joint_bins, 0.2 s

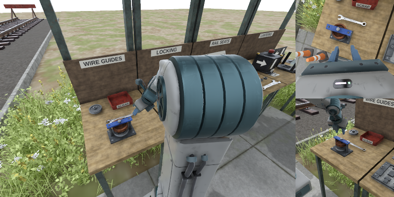R joints 28 -2 4 127 37 41 110, 467 -86 1046, 45 23 -86, 36 -93 -6, 38. Torso joints 478. Base. Camera 0 109 1504, 70 -38 -60, -48 -88 0

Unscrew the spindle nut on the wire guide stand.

112 154 141 99 82 141 153 71 128 128 128 128
